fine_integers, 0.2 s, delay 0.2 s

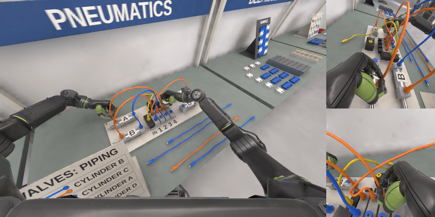R 543 17 956, -27 73 -62, 90 42 9, 0, tips 18 36 107, 19 51 108, 7 45 62, -10 43 56, -22 42 51. L 443 269 958, -56 -57 -61, -73 68 4, 0, tips 18 -35 108, 19 -50 108, 6 -45 62, -10 -43 56, -22 -42 50. Base. Head 0 50. Camera 101 2 1441, 64 0 -77, 0 -100 0
54309,1722,95617,-12166,-20008,-6989,0,1802,3586,10702,1914,5078,10839,656,4498,6224,-1001,4342,5571,-2196,4223,5062,44311,26899,95759,9189,-20576,4094,0,1785,-3506,10813,1922,-5010,10837,629,-4518,6233,-1043,-4287,5561,-2211,-4218,5036,0,0,0,8,8718

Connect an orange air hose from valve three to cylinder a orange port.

54233,1719,94672,-12169,-19995,-6993,0,1899,4885,9914,2213,3877,9945,653,4487,6157,-1047,4328,5522,-2223,4213,5085,44318,26796,94772,9197,-20570,4099,12,1872,-5018,9910,2228,-3700,9882,623,-4497,6298,-1065,-4312,5559,-2151,-4174,5094,15,-2,-2,10,8719
